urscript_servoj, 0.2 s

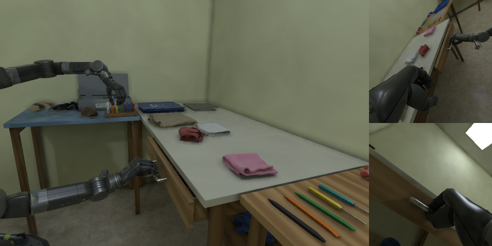R joints 31 10 -23 66 49 29 -34, 703 -175 720, 94 1 -34, 34 1 94, 0, tips 16 43 123, 21 52 126, 5 47 123, -13 49 121, -27 58 109. L joints 118 56 -104 82 120 -55 -31, 602 267 927, 5 -7 -100, -63 77 -9, 25, tips 15 -27 124, 21 -67 125, 4 -67 125, -12 -67 122, -28 -69 109. Torso joints 173. Base. Camera 498 -939 1139, 39 88 -26, 92 -39 4
servoj([0.5482, 0.1704, -0.3951, 1.1532, 0.8580, 0.4997, -0.5937]) # right
rq_move(255) # right
set_thumb([0.016, 0.043, 0.123]) # right
set_index([0.021, 0.052, 0.126]) # right
set_middle([0.005, 0.047, 0.123]) # right
set_ring([-0.013, 0.049, 0.121]) # right
set_little([-0.027, 0.058, 0.109]) # right
servoj([2.0584, 0.9730, -1.8123, 1.4388, 2.0942, -0.9521, -0.5391]) # left
rq_move(189) # left
set_thumb([0.015, -0.027, 0.124]) # left
set_index([0.021, -0.067, 0.125]) # left
set_middle([0.004, -0.067, 0.125]) # left
set_ring([-0.012, -0.067, 0.122]) # left
set_little([-0.028, -0.069, 0.109]) # left
set_torso([0.173])
set_base([0.000, 0.000, 0.0000])

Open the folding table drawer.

servoj([0.5348, 0.1699, -0.3889, 1.1692, 0.8590, 0.4993, -0.6016]) # right
set_thumb([0.019, 0.069, 0.110]) # right
set_index([0.019, 0.032, 0.117]) # right
set_middle([0.005, 0.042, 0.121]) # right
set_ring([-0.012, 0.047, 0.120]) # right
set_little([-0.026, 0.056, 0.108]) # right
rq_move(188) # left
set_middle([0.004, -0.067, 0.126]) # left
